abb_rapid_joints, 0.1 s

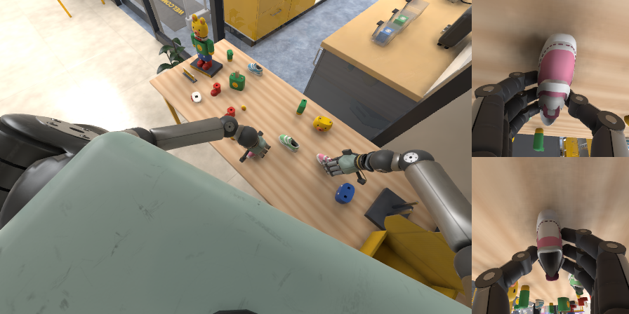R joints 42 36 -58 67 -56 -12 -55, 594 -197 42, 19 39 -90, -90 44 1, 27, tips 0 -23 144, 23 20 146, 0 22 146, -23 20 145. L joints 21 33 -52 96 -37 -55 -12, 522 126 40, 42 -11 -90, 25 97 0, 23, tips 0 22 144, 23 -21 146, 0 -19 146, -23 -17 146. Torso joints 857. Base. Camera 110 28 801, 37 20 -91, 47 -88 0
T_ROB_R: MoveAbsJ [42.3,36.3,-58.3,67.1,-55.8,-12.2,-55.3], vmax, fine, tool0;
T_ROB_R: g_MoveTo 26.9;
T_ROB_R: Set_thumb [0.0,-22.5,143.9];
T_ROB_R: Set_index [23.0,20.5,145.8];
T_ROB_R: Set_middle [0.0,22.0,145.8];
T_ROB_R: Set_ring [-23.0,19.7,145.5];
T_ROB_L: MoveAbsJ [21.5,33.3,-51.9,96.2,-37.0,-55.5,-12.0], vmax, fine, tool0;
T_ROB_L: g_MoveTo 23.1;
T_ROB_L: Set_thumb [0.0,22.0,144.0];
T_ROB_L: Set_index [23.0,-20.9,146.0];
T_ROB_L: Set_middle [0.0,-18.8,146.3];
T_ROB_L: Set_ring [-23.0,-16.5,146.1];
Set_torso [856.8];
Set_base [0.0,0.0,0.0];

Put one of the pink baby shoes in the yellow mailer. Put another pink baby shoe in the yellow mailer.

T_ROB_R: MoveAbsJ [43.5,38.7,-56.8,72.7,-59.6,-13.4,-51.1], vmax, fine, tool0;
T_ROB_R: g_MoveTo 11.7;
T_ROB_R: Set_thumb [0.0,-13.1,141.3];
T_ROB_R: Set_index [23.0,15.3,144.7];
T_ROB_R: Set_middle [0.0,14.8,144.6];
T_ROB_R: Set_ring [-23.0,15.9,144.6];
T_ROB_L: MoveAbsJ [21.1,32.8,-46.5,100.6,-47.2,-58.8,-6.2], vmax, fine, tool0;
T_ROB_L: g_MoveTo 8.3;
T_ROB_L: Set_thumb [0.0,11.9,140.7];
T_ROB_L: Set_index [23.0,-14.8,144.4];
T_ROB_L: Set_middle [0.0,-11.2,144.4];
T_ROB_L: Set_ring [-23.0,-10.8,144.1];
Set_base [0.0,-0.1,0.0];
